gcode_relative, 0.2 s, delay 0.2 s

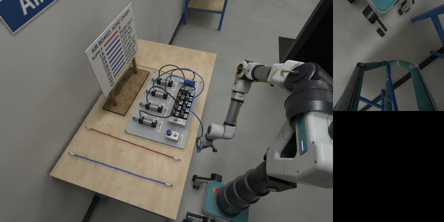R 283 -230 606, 18 0 -98, 94 30 18, 4, tips 0 -8 200, 7 3 200, -8 5 200. Base. Camera 330 331 1841, 18 -53 -83, -95 -31 -1

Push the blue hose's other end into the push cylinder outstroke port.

G91 G1 X-12.0 Y-12.8 Z52.8 A0.2 B3.2 C2.9 S0.0
